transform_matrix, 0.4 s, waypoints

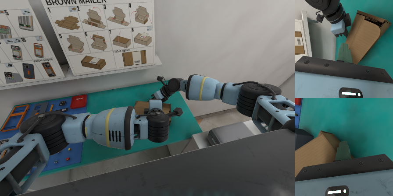R 580 -140 44, 25 59 -77, 56 -74 -37, 0. L 450 -125 165, 80 -19 -57, -56 11 -82, 0. Base. Head -13 49. Camera 120 -17 616, 64 -15 -75, -22 -97 0
right matrix: 0.785 0.564 0.255 0.580 0.338 -0.736 0.587 -0.140 0.519 -0.374 -0.769 0.044; gripper: 0.000
left matrix: -0.217 -0.560 0.800 0.450 -0.976 0.113 -0.186 -0.125 0.014 -0.821 -0.571 0.165; gripper: 0.000
base: 0.000 0.000 0.000
head: -0.226 0.850

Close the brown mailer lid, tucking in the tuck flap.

right matrix: 0.786 0.565 0.253 0.579 0.339 -0.735 0.587 -0.140 0.518 -0.376 -0.769 0.044; gripper: 0.001
left matrix: -0.277 -0.518 0.810 0.438 -0.961 0.138 -0.240 -0.115 0.013 -0.844 -0.535 0.159; gripper: 0.018
